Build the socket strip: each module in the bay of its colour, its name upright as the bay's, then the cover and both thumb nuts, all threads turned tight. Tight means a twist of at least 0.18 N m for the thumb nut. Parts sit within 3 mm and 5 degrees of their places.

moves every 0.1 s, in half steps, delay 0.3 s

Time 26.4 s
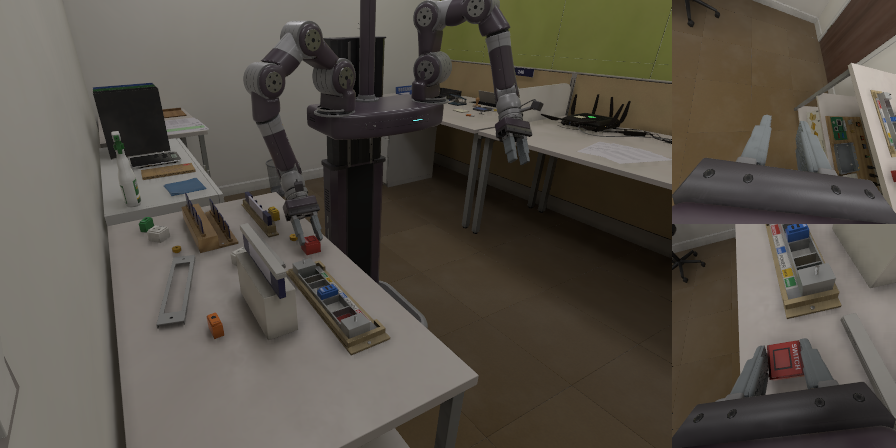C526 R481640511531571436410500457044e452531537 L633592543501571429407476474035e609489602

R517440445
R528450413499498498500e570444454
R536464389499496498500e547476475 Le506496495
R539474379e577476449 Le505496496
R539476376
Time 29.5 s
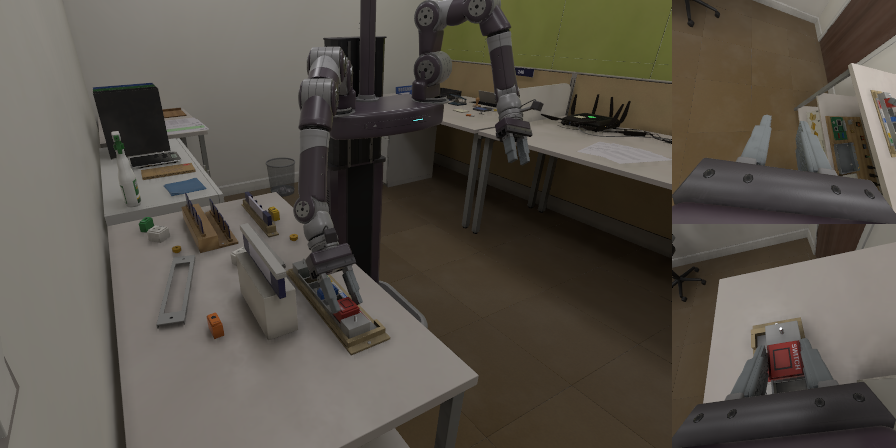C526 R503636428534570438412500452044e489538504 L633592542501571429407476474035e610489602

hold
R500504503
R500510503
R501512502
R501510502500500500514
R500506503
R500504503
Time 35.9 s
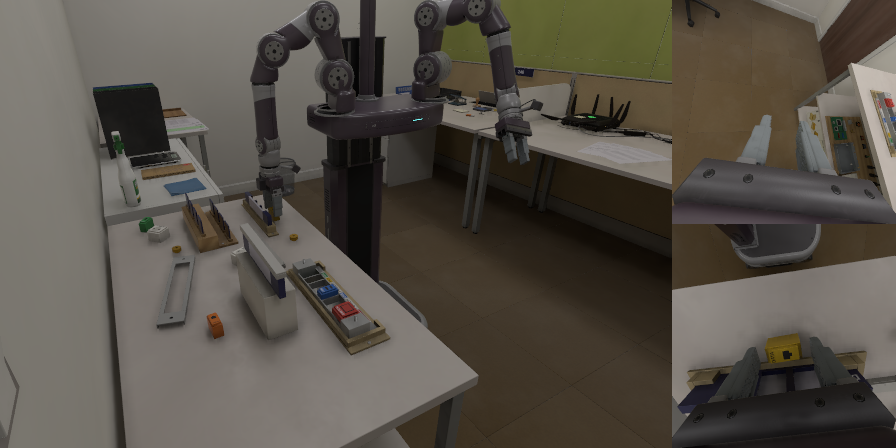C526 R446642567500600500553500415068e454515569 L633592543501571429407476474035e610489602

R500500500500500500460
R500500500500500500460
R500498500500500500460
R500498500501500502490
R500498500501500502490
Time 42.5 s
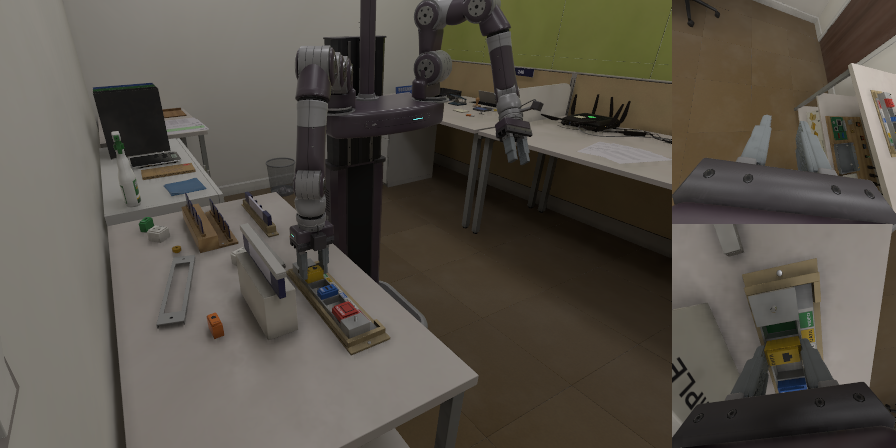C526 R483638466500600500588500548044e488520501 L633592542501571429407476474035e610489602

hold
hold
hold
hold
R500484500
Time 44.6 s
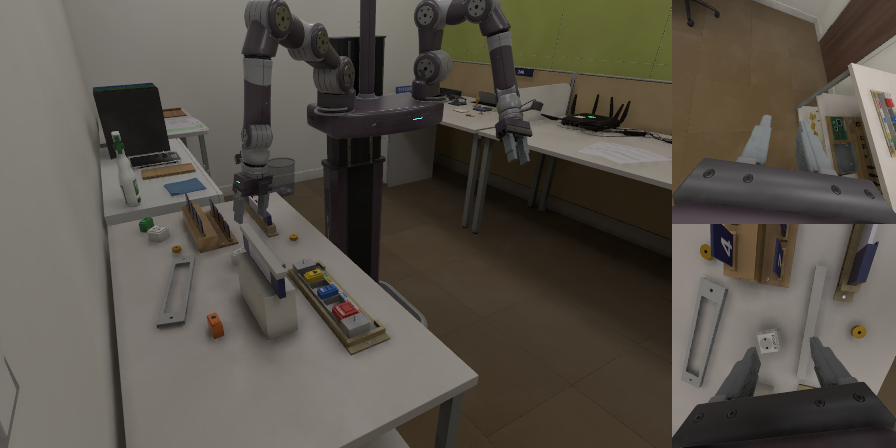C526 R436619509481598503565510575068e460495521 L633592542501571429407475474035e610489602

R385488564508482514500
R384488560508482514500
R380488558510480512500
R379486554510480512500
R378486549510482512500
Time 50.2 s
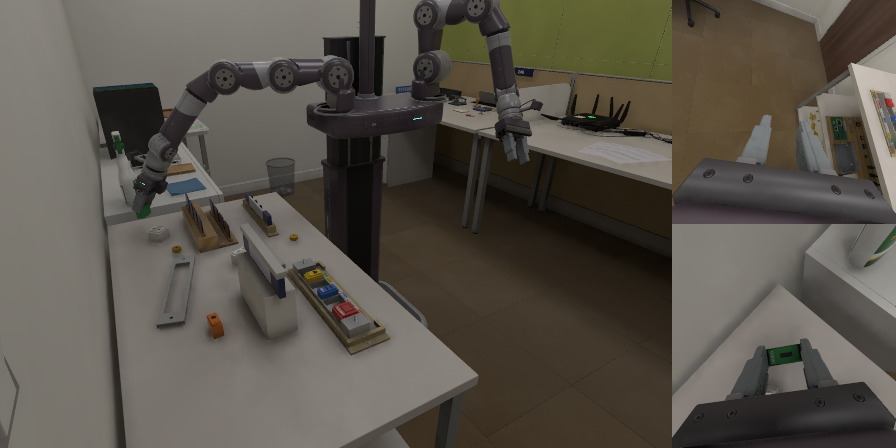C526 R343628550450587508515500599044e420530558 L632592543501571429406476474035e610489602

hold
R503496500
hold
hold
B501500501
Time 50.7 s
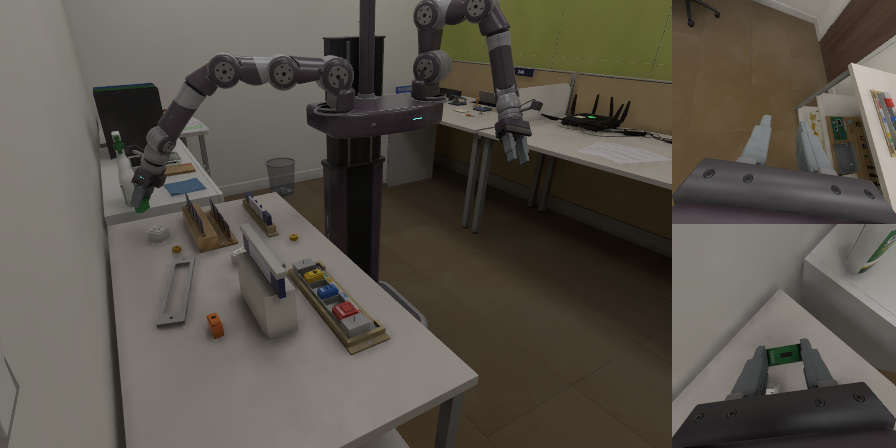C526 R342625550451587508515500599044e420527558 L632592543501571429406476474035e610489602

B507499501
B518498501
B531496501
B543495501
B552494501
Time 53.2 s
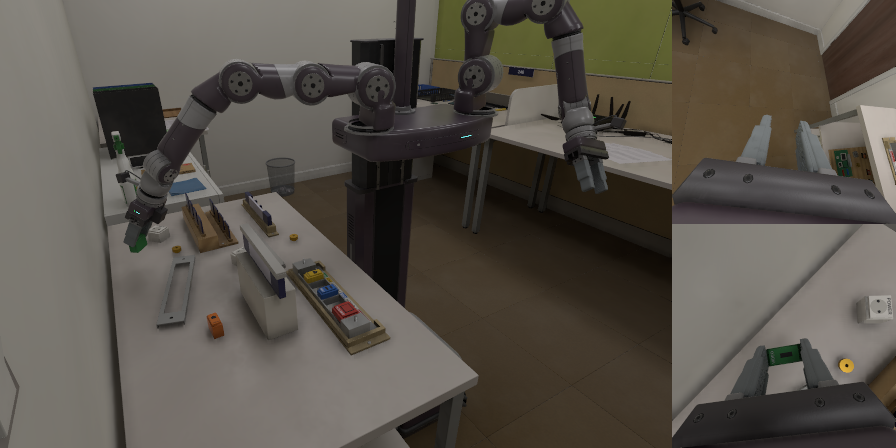C526 R367625488451587507514500599044e444526498 L656592485502571429407476473035e633489544

R569470516500516500500
R596476523500522500500
R615488525502526499500
R624494523500528497500
R624496521500528497500
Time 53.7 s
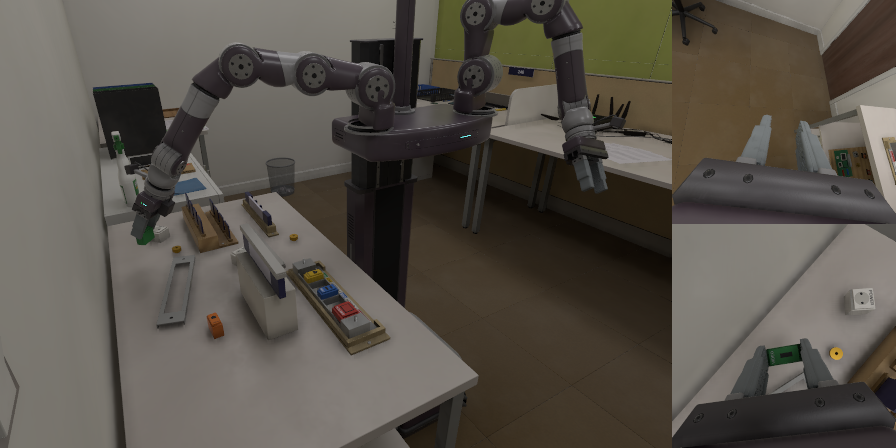C526 R374619490451586510520500598044e446515497 L656592485502571429407476473035e633489544

R625496515502528499500
R626498509500528500500
R627498501500530500500
R626496494500530497500
R625496486500530497500
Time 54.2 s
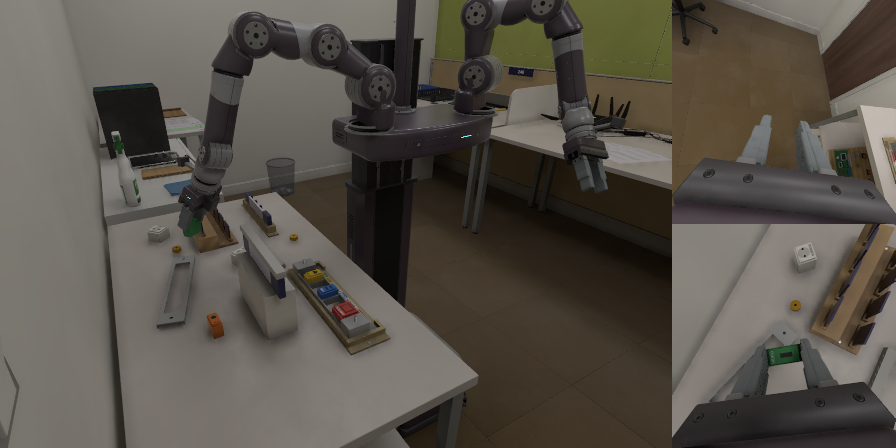C526 R405616495454586521543500590044e456502492 L656592485502571429407476473035e633489544

R623496478500530497500
R621496469500528497500
R620498465500528497500
R617498457500528497500
R615498451500528497500
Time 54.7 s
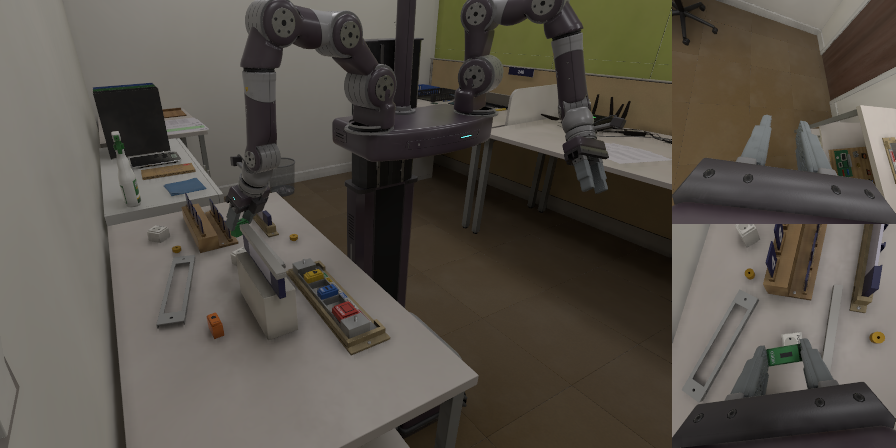C526 R438615491461586532565501576044e470496479 L656592485502571429407476473035e633489544

R611512449499528498500
R605528452500526497500
R578550463500520497500
R550564475499512498500
R524556488499506498500
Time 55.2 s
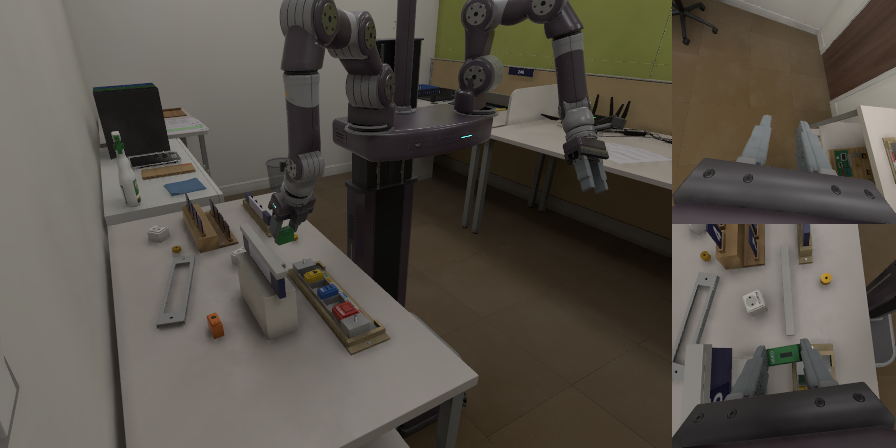C526 R468615479470586541582501557044e490496461 L657592485502571429407476473035e633489544

R509536498
R501516502
R500504503
hold
hold
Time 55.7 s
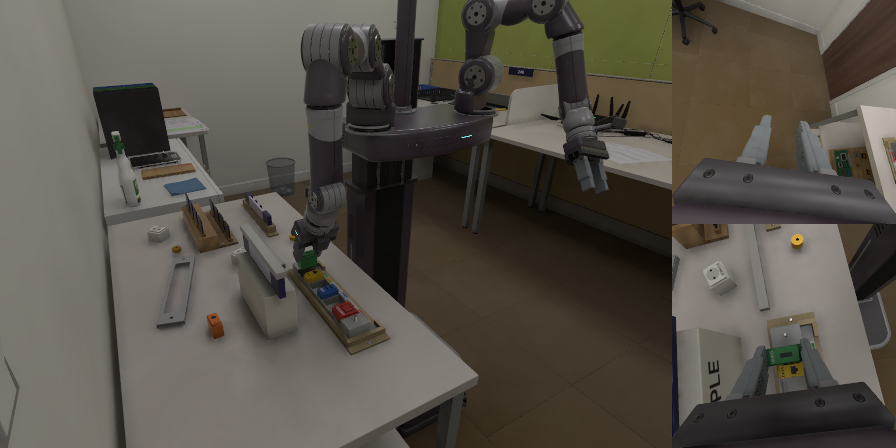C526 R479628472475586545588500548044e497509452 L657592485502571429407476473035e633489544

hold
hold
R500498503
R498498504
hold
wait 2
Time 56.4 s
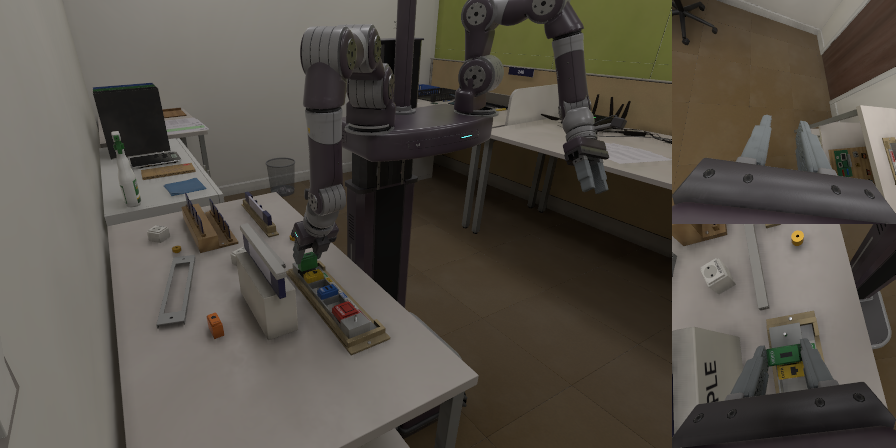C526 R479629472475586544588500548044e496510452 L657592485502571429407476473035e633489544

R505508503
R510518502499502498500
R507522502
R503522503
R500518503
R500514503
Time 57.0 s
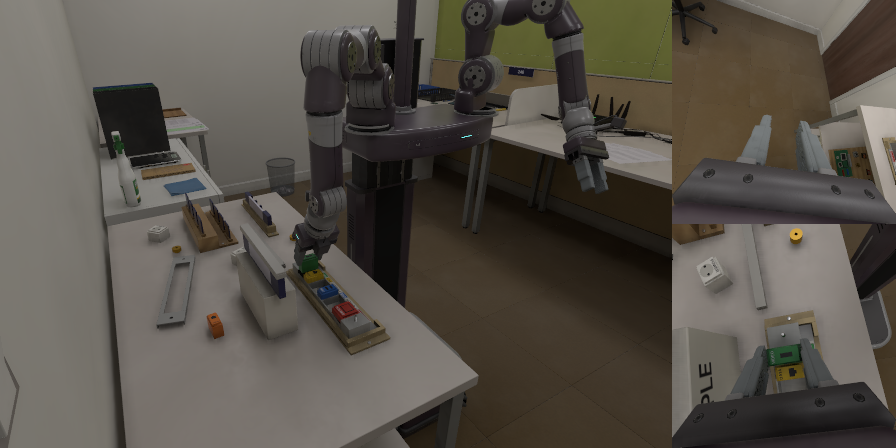C526 R480631473476586544588500548044e497512451 L657592485502571429407476473035e633489544

hold
hold
hold
R501504502
R500512503
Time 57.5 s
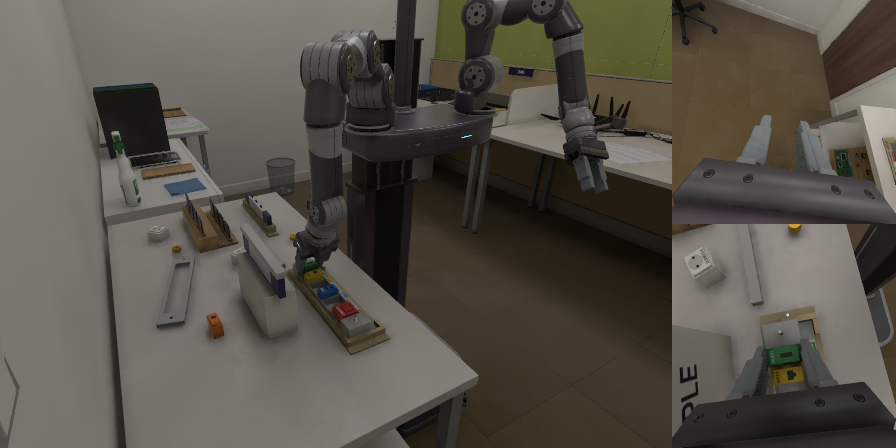C526 R480636473476586544588500548044e496516450 L657592485502571429407476473035e633489544

R500514503
R500512503500500500514
R500508503
hold
hold
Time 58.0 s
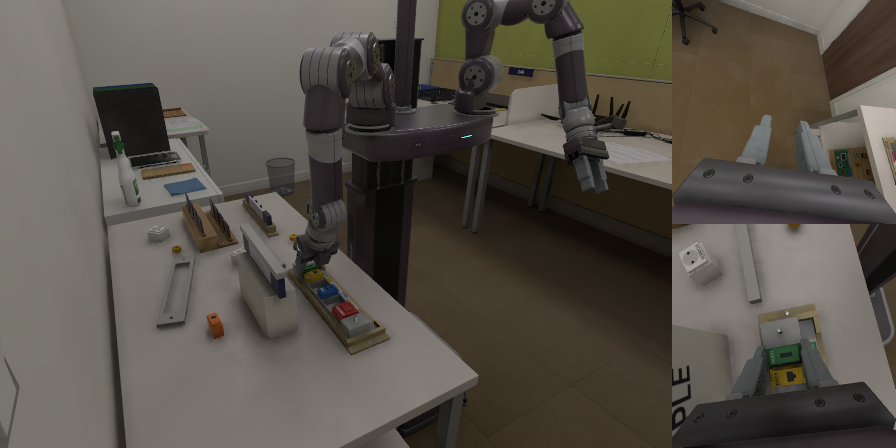C526 R480638473476586544588500547044e496518450 L657592485502571429407476473035e633489544

R501498502
hold
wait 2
R500486503
R498470504500502500500
R496450514500512500500
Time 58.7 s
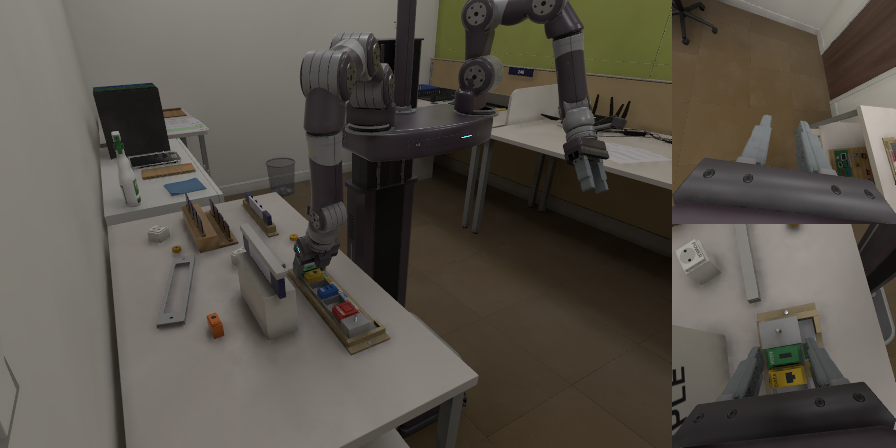C526 R480639473476586544588500547058e496519450 L657592485502571429407476473035e633489544

R493440529500528500510
R485452548500552500500
R479476566500574500500
R476492568500582500500
R472496564500584500500
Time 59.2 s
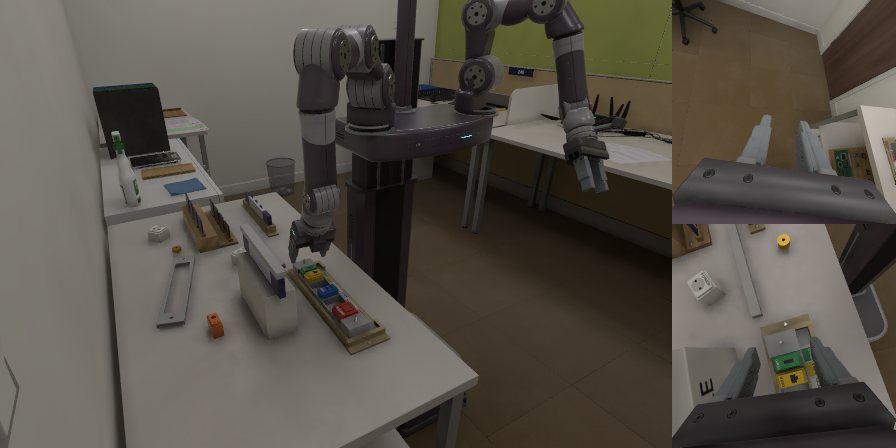C526 R479628477483587547594500534068e493510453 L657593485502571429407475473035e633489544

R470496558500584500500
R469496551500582500500
R467496542500582500500
R461496534500582500500
R456496525500582500500
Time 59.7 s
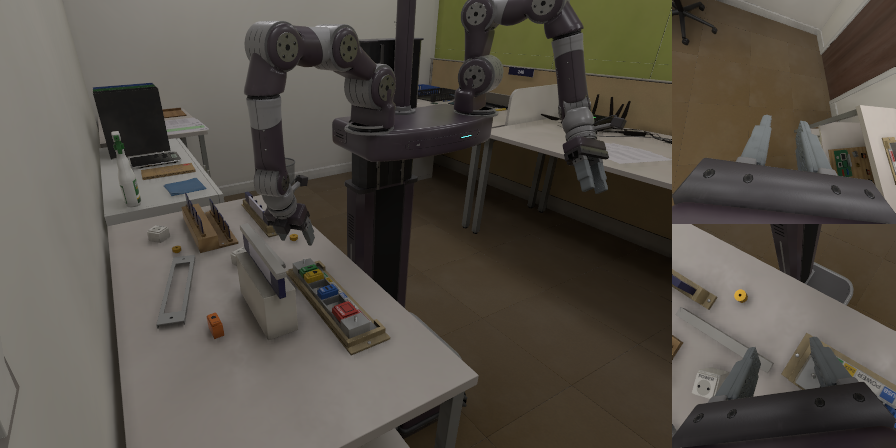C526 R472626493520587545591500459068e469507469 L656592485502571429407476473035e633489544

R451498516500582500500
R445498508500582500500
R441496504498582501500
R438496496498582501500
R433496490498582501500
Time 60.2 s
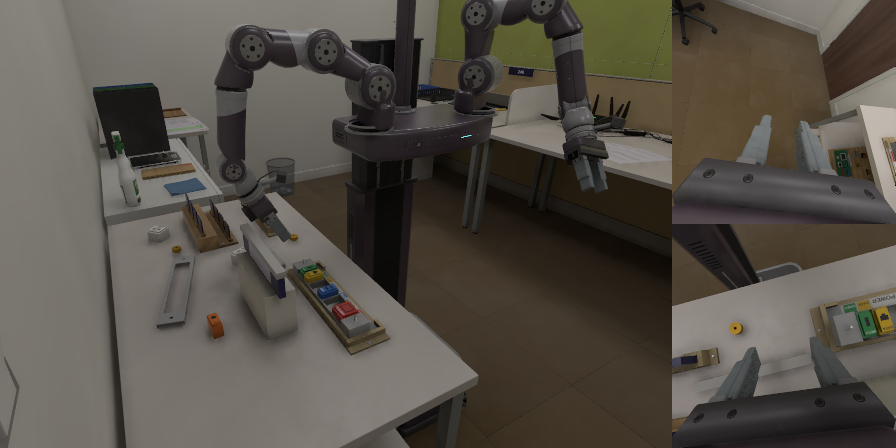C526 R461626500547586518535500406068e452509493 L656592485502571429407476473035e633489544

R431498484498582501500
R428502481498578501500
R438522483500568500500
R453540486500552500500
R474542490498528501500
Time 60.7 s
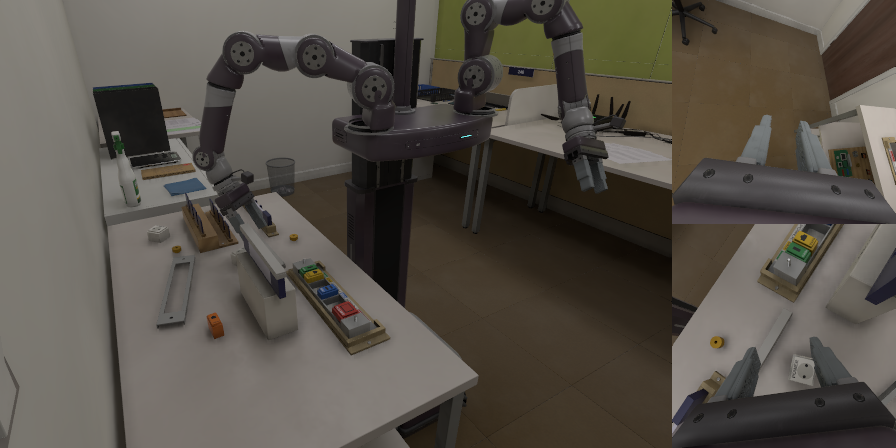C526 R442626497546587480460500409068e446512511 L656592485502571429407476473035e633489544

R492532496
R502516499500500503500
hold
hold
R503500500
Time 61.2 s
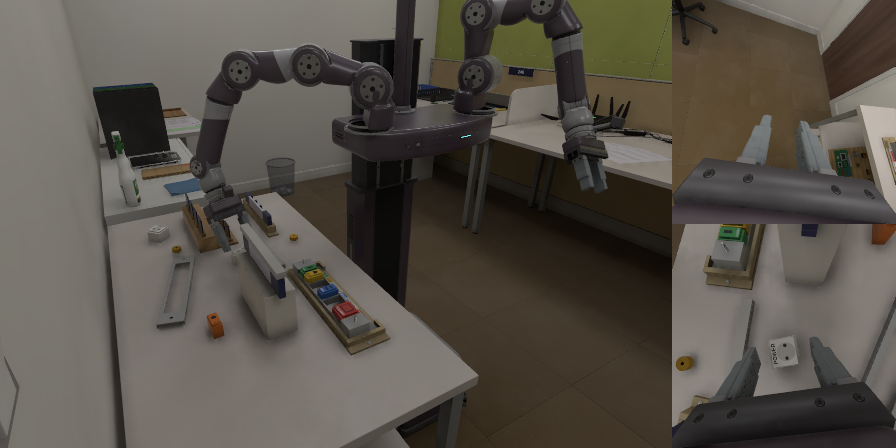C526 R433635495538586466433500426068e443522516 L656592485502571429407476473035e633489544

hold
R504504499
R507510499
R510518500
R509524498500498500500
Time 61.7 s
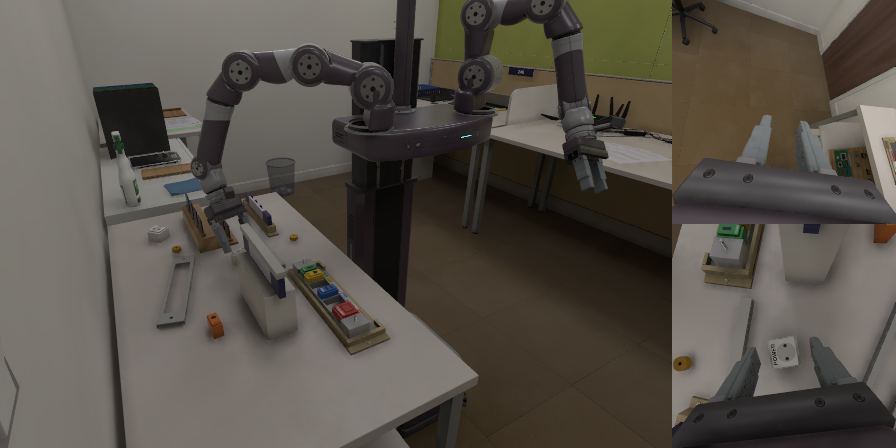C526 R434635495537587467433500426068e443523516 L656592485502571429407476473035e633489544

R504522499
R503516500
hold
hold
R503498500500500500460
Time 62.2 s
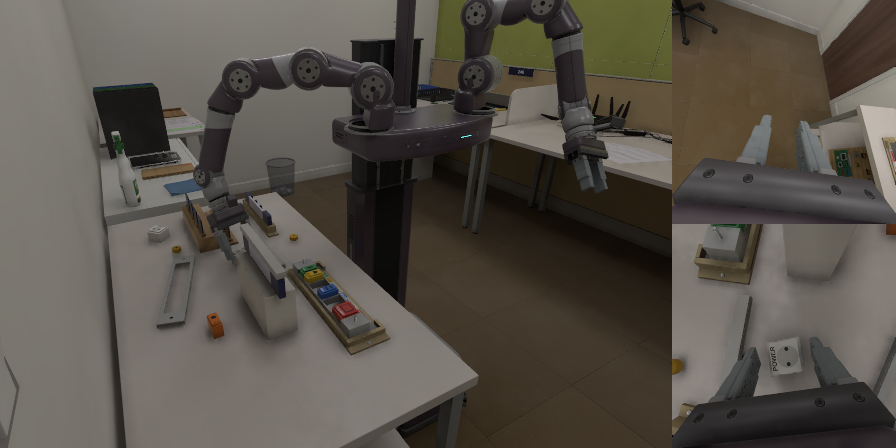C526 R435641495538587467434500425068e443527515 L656592485502571429407476473035e633489544

R503498500500500500460
R503498500500500500460
R501498502500500500490
R501498502500500500490
R503498500500500500490
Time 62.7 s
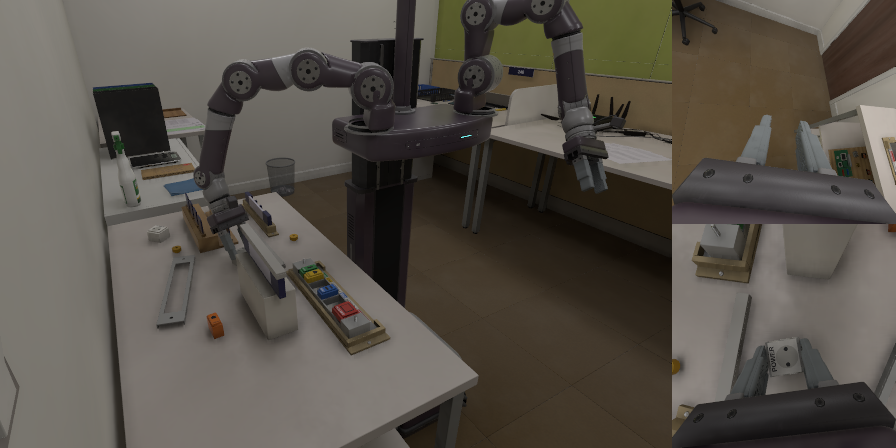C526 R435641495538587467434500425044e442528515 L656592485502571429407476473035e633489544

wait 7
R503498497
hold
hold
hold
R503484500
R506468501500498500500
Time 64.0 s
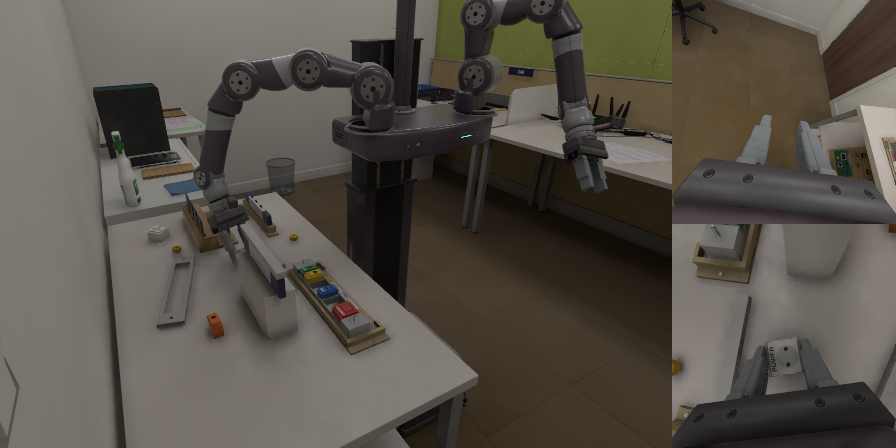C526 R435641494538587467434500425044e442528515 L656592485502571429407476473035e633489544

R525448503501480502500
R549438504500458500500
R574450502502434499500
R589470503502418499500
R595484500502410499500
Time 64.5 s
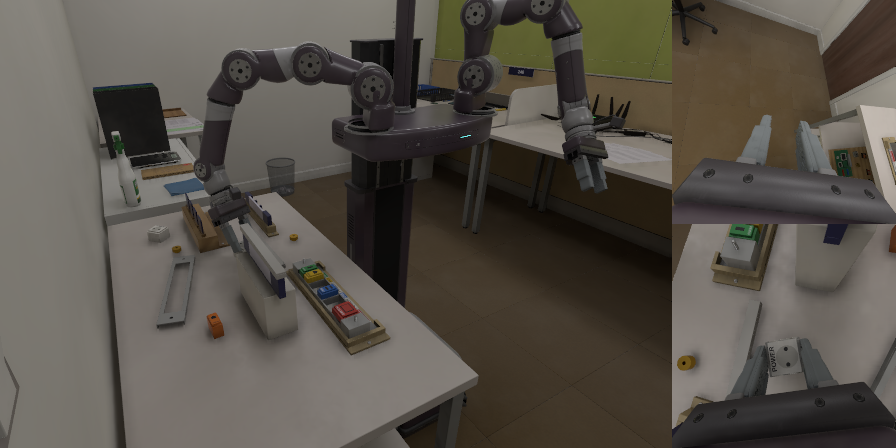C526 R439634495540587471442500419044e443522514 L656592485502571429407476473035e633489544

R592486496502408499500
R584486489502408499500
R579486483502408499500
R572486475502408499500
R565486469500410500500
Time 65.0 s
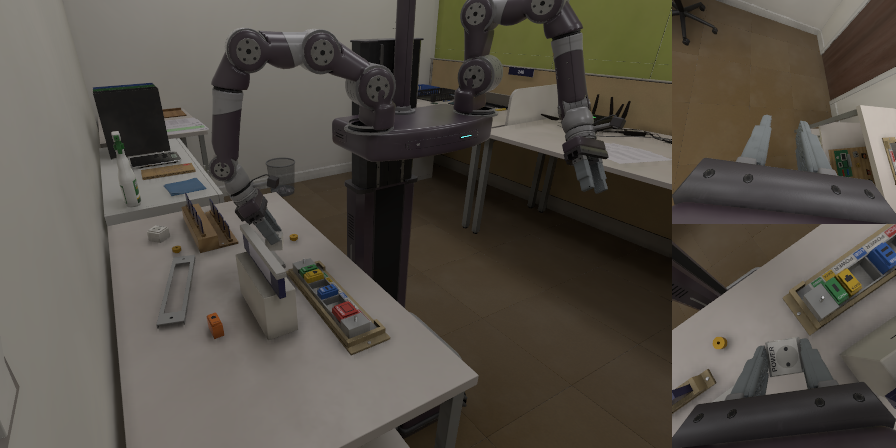C526 R461627494549587507515500401044e450510498 L656592485502571429407476473035e633489544

R557484459500410500500
R550484450500410500500
R545486441500412500500
R541486433500412500500
R535486426500412500500
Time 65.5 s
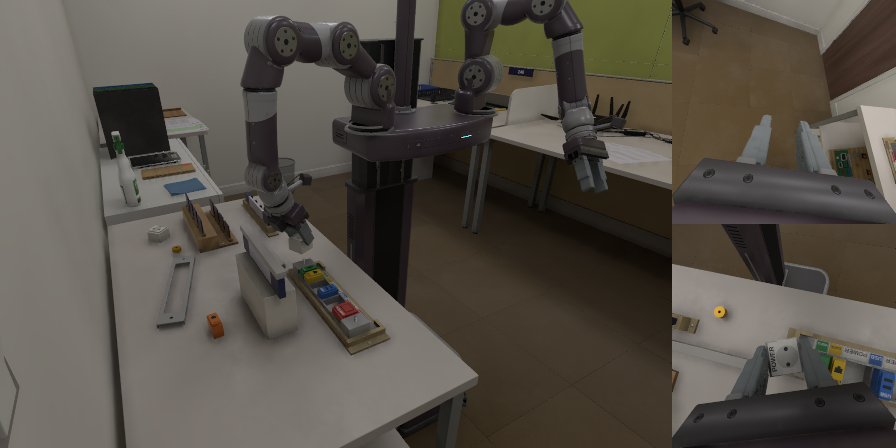C526 R478623485526587543585501447044e469505472 L656592485502571429407476473035e633489544

R530490422500414500500
R526508427500422500500
R521528440499436498500
R511534466499464498500
R503532487497488500500
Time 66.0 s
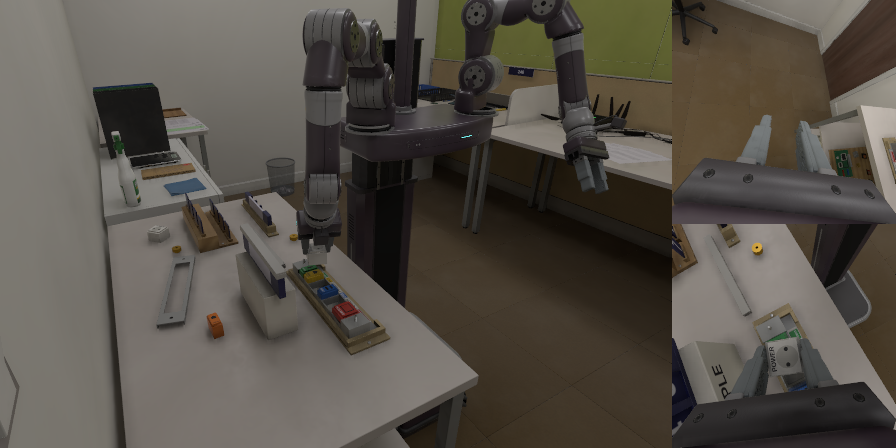C526 R486621466486586548596501526044e498503454 L657592485502571429407476473035e633489544

R500518500
R500506503
R500498503500500500500
hold
R500500503
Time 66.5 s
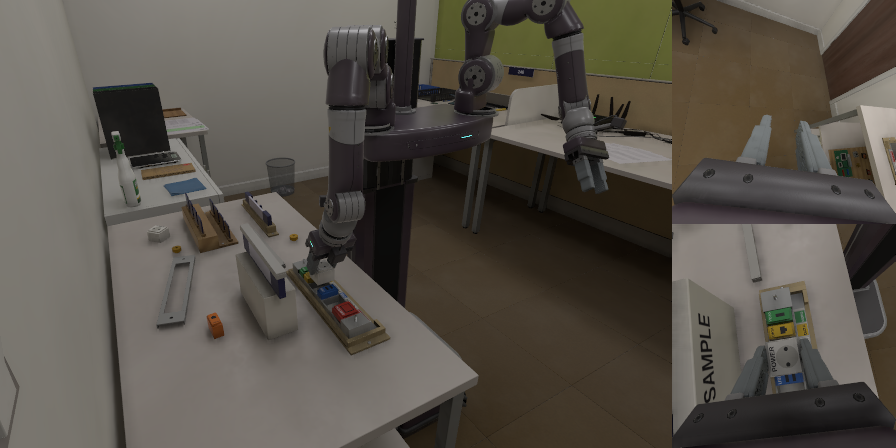C526 R488628459476587543588501548044e507510449 L657592485502571429407476473035e633489544

R495508504
R492516506
R494522505
R497522503
R498518501500500500500
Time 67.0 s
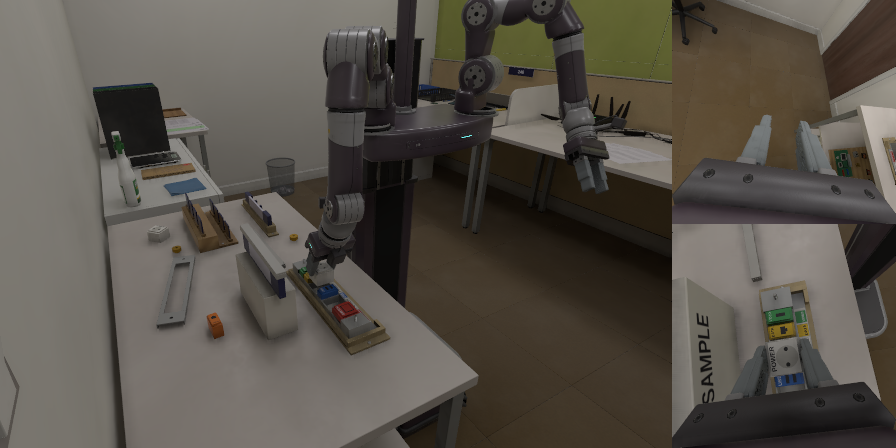C526 R488629459476587543588500548044e506511449 L657592485502571429407476473035e633489544

R501512502
R501506502
hold
hold
hold
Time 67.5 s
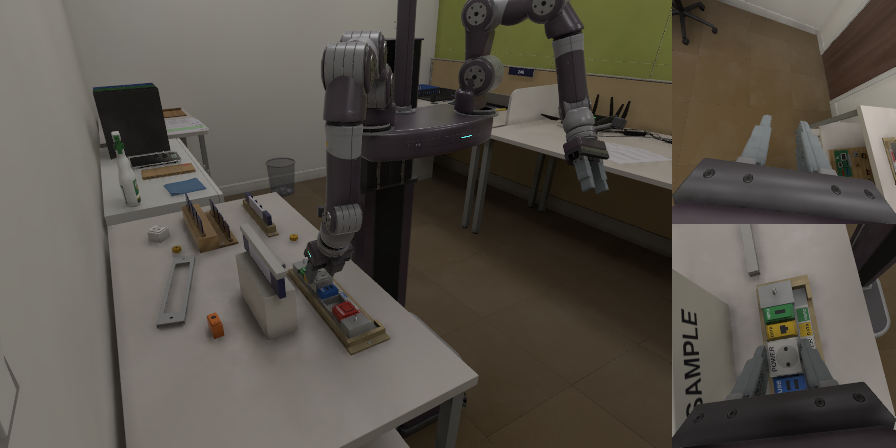C526 R487635459476587544588500548044e505516447 L657592485502571429407476473035e633489544

hold
hold
R498498504
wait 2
R498504504501500502500
R498510504
R498514504
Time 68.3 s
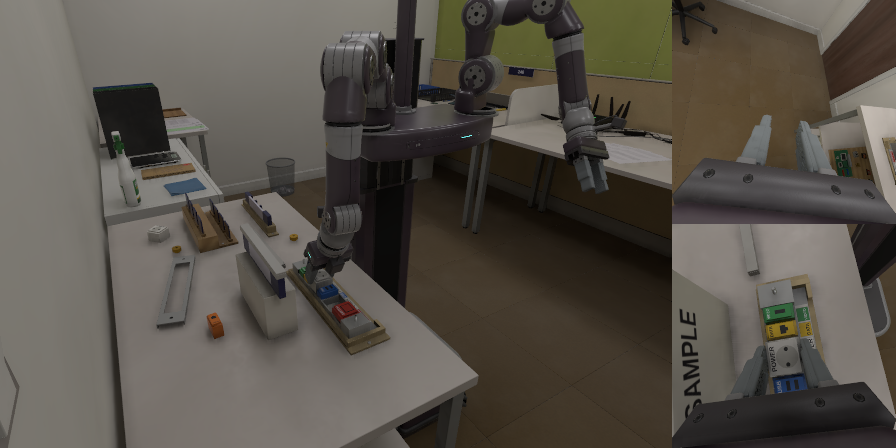C526 R487635459476587543588500548044e505516447 L657592485502571429407476473035e633489544

R498516504500500500514
hold
hold
hold
hold
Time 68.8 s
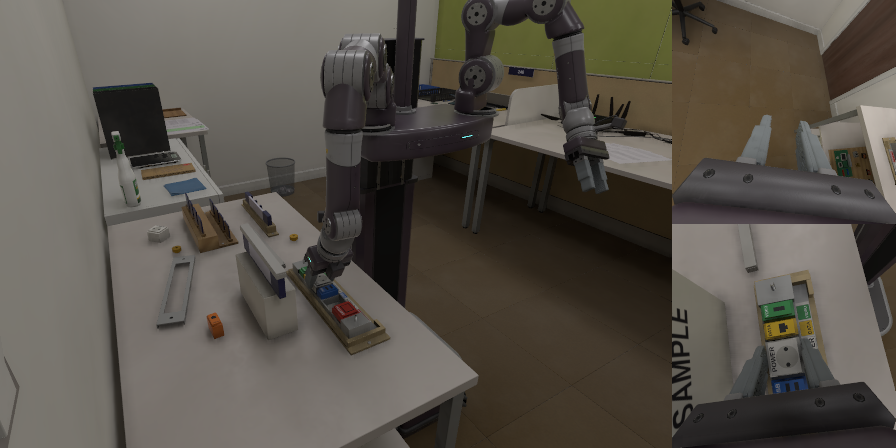C526 R487638460476587544588500548058e505519447 L657593485502571429407476473035e633489544

hold
R501490502
R501478502
R500460503
R501446504
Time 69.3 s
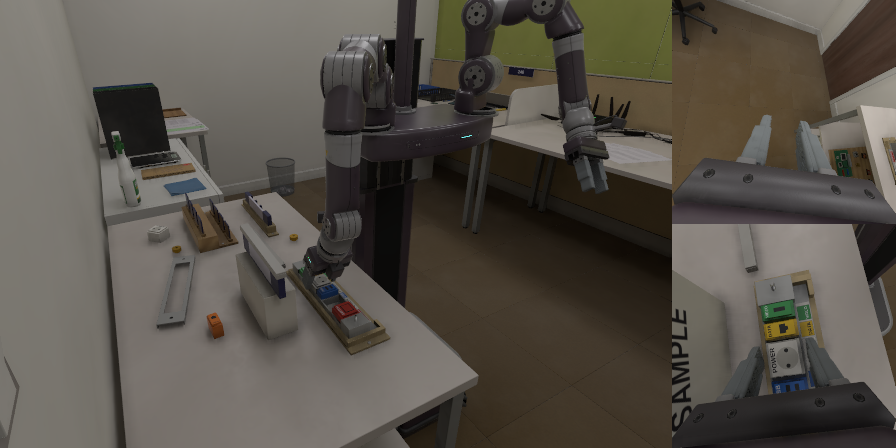C526 R487638460476587544588500548058e505520447 L657593485502571429407476473035e633489544

R500440503
R500442503
R500456503
R500472503
R500486503
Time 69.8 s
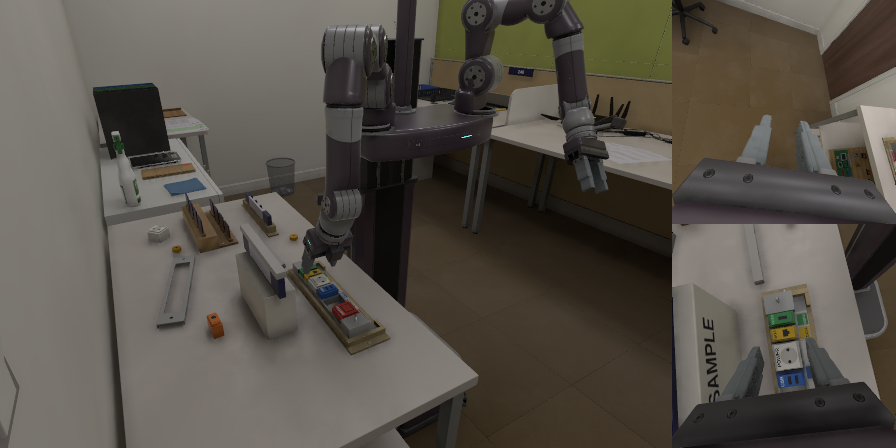C526 R487626460476587543588501548058e505509449 L657592485502571429407476473035e633489544

hold
hold
B499500500
B493500500
R500498503 B481501500
B467501500
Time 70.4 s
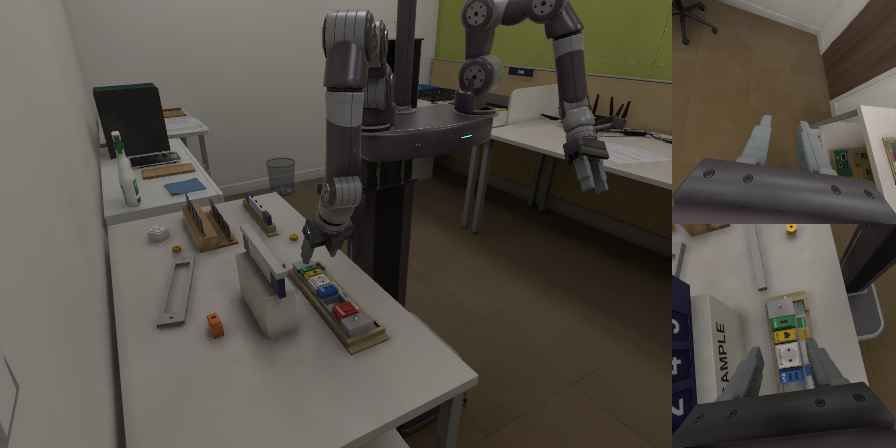C526 R487621460476587544588500548058e506503451 L657592485502571429407476473035e633489544

B455501500
B446501500
B440502500
B438502500
B440502500
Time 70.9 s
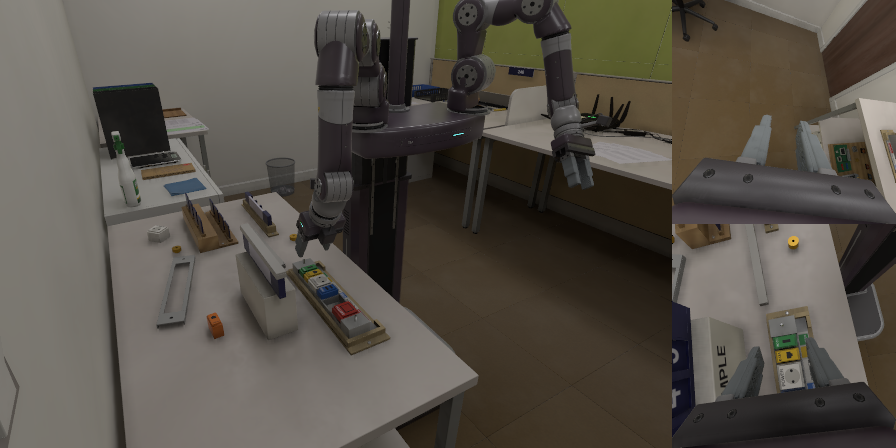C526 R482621471476586544588500548058e500503463 L651593496502571429407476473035e627489556

B445501500
B453501499
B464501499
B477501500
hold
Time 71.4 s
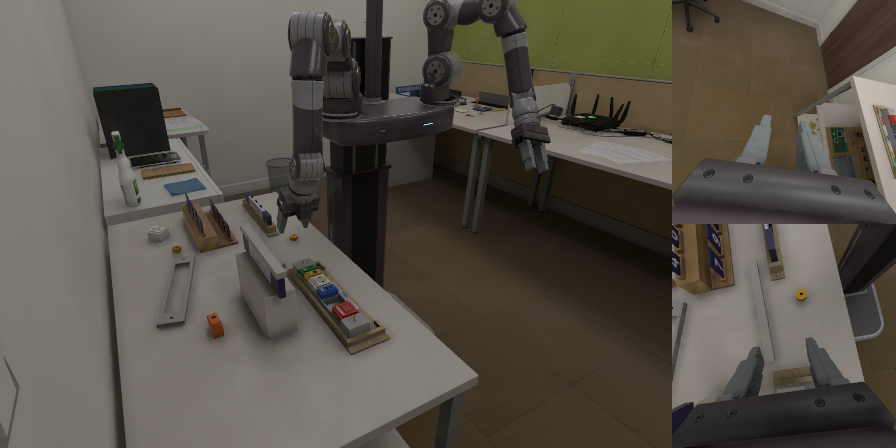C526 R467621500476587544588500548058e486503491 L636592526502571429407476473035e613489584

hold
hold
hold
hold
hold
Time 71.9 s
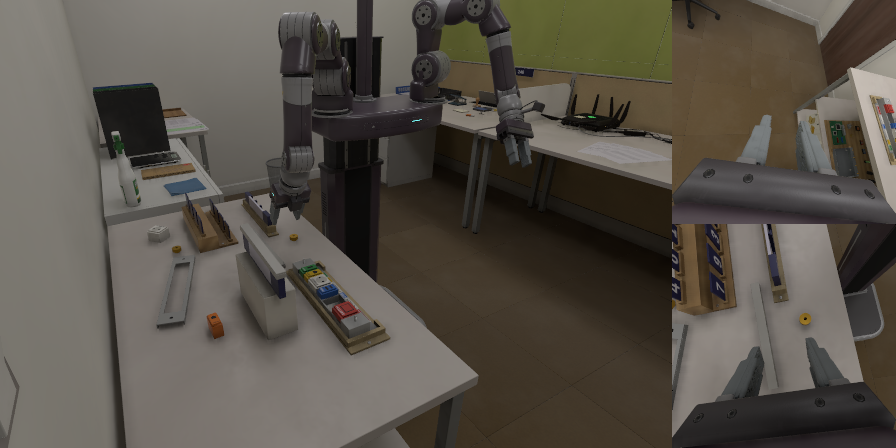C526 R462621510476587543588500548058e481503501 L632592535502571429407476473035e608489593

hold
hold
hold
R488498504500498500500
R470496511500494500510
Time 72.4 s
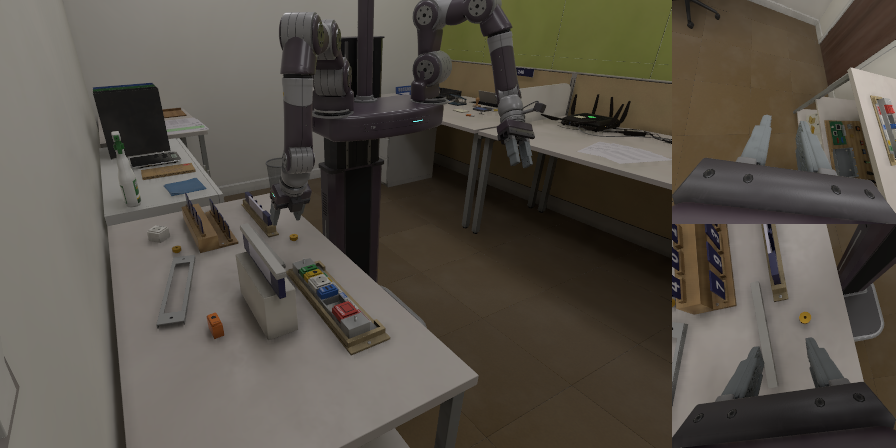C526 R462621510476587544588500548058e481503501 L632592535502571429407476473035e608489593

R444492517500488500500
R418490520500484500500
R398488523498480501500
R383488527500476503500
R377488529501474502500
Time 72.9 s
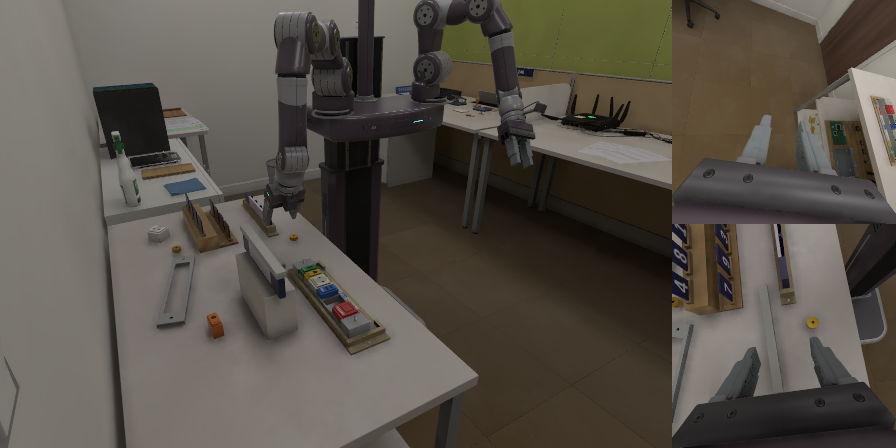C526 R456620511474587543585500552068e476503503 L632592535502571429407475473035e608489593

R377486529501474502500
R379484528500474503500
R379484528500474503500
R379486528500476503500
R379486528500476503500
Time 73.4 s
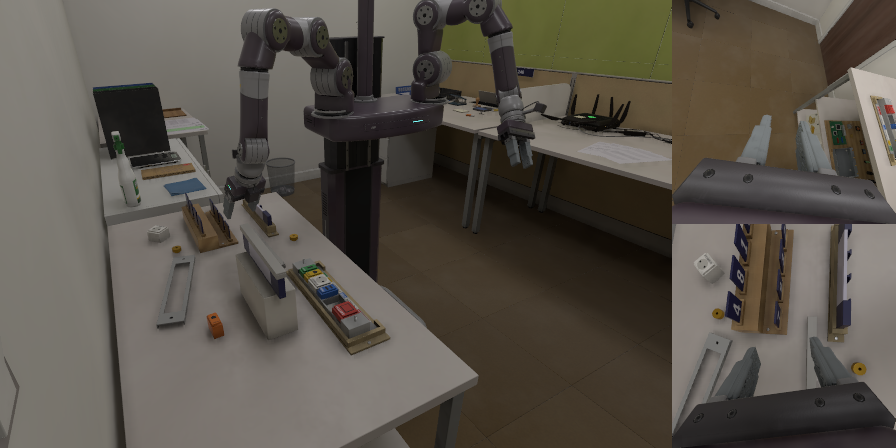C526 R426618518467587536573499569068e457501513 L632592535502571429407475473035e608489593

R376486528501474504500
R376488528501474504500
R380496527500474503500
R382508526500474503500
R388528523500476503500
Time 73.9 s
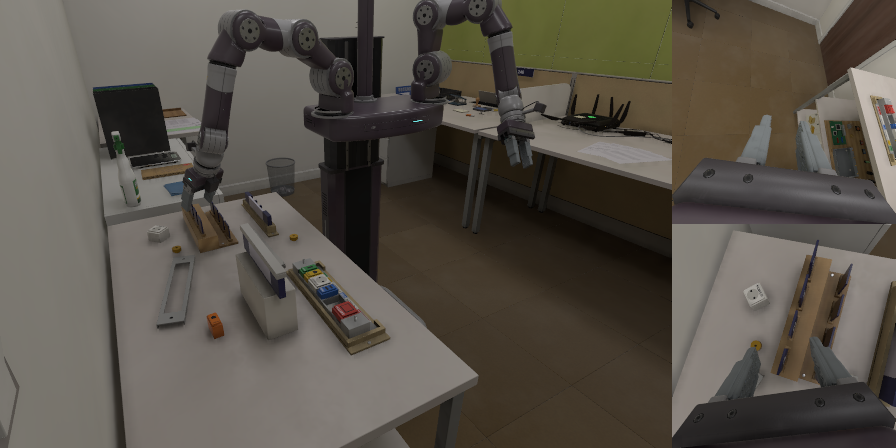C526 R394615526459587528555500583068e441501527 L632592535502571429407475473035e608489593

R399550522500480503500
R429566516500486503500
R458572508500490503500
R483556501
R497536500
